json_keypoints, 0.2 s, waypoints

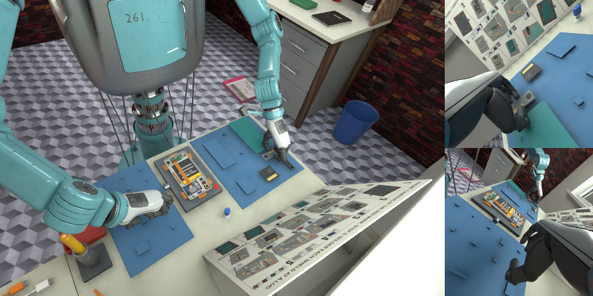R 489 -215 56, 0 0 -100, 9 100 0, 25, tips 16 19 106, 17 74 107, 7 44 74. L 486 213 5, -1 0 -100, -100 0 1, 10, tips 17 -29 106, 18 -63 107, 6 -44 72. Base. Camera 761 -257 641, -47 42 -77, 58 81 9
{"right": {"points": [489.1, -215.0, 176.3, 487.0, -237.2, 56.3, 491.0, -192.7, 56.3], "thumb": [16.2, 19.4, 106.5], "index": [16.6, 74.5, 107.4], "middle": [6.7, 43.7, 73.8]}, "left": {"points": [486.6, 213.3, 125.2, 471.0, 213.3, 5.3, 500.7, 213.2, 5.1], "thumb": [17.0, -28.5, 105.9], "index": [17.8, -63.0, 107.3], "middle": [6.4, -43.6, 71.6]}, "base": [0.0, 0.0, 0.000]}

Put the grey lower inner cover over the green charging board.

{"right": {"points": [489.1, -215.0, 176.3, 487.1, -237.4, 56.3, 491.1, -192.6, 56.3], "thumb": [16.1, 19.2, 106.4], "index": [16.0, 74.1, 107.2], "middle": [6.7, 43.7, 73.9]}, "left": {"points": [486.5, 213.3, 128.7, 471.8, 213.3, 8.8, 500.0, 213.2, 8.6], "thumb": [17.0, -29.7, 105.2], "index": [17.8, -62.2, 107.6], "middle": [6.4, -43.7, 68.6]}}
